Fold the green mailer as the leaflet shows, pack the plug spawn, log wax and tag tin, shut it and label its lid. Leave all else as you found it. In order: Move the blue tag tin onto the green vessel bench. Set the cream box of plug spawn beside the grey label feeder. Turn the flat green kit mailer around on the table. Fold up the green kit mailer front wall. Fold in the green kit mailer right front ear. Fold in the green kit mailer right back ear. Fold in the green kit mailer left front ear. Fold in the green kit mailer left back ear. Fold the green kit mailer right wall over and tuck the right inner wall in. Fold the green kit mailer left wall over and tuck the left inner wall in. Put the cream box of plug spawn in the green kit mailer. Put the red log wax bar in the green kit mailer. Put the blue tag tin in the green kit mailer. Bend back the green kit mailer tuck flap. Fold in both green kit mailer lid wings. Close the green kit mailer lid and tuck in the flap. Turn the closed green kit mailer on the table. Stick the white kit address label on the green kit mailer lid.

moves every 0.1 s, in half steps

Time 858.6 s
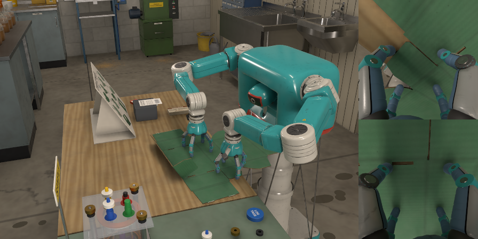C526 R513693583500600501591500458109t500438623i561500623m500560623r439500623e500632653 L543692541496600508407499464086t500550623i557500624m500450623r451500623e582629475

Rm500501500 L493504522i487500501
L493504522i485500501
Rm500501500r507500501 L492502520i481500501
L496500512i480500500
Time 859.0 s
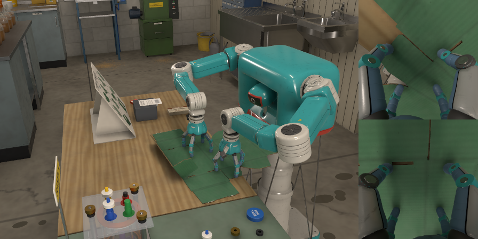C526 R513693583500600501591500458108t500439623i561500623m500561623r439500623e500632653 L542692544497600507407500464086t500550623i561500622m500450623r451500623e579630477

Rm500501500 L497498510507500502500i476500500
L496496508510500503500i473500500
Rr507500502 L496494508510500503500i471500500
Rt500500501 L497492510510500505500i469500499
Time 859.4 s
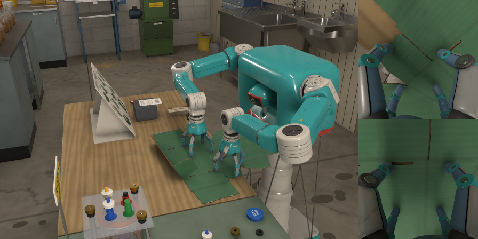C526 R513693583500600501591500458109t500439623i561500623m500561623r439500623e500632653 L542692544496599510407500463086t500550623i561500622m500450623r451500623e580630476

L497488510512500504500i467500498
R501520504 L498486507512500504500i465500498
L499484504512500504500i463500497
Ri487500503 L499482504513502506500i463500496
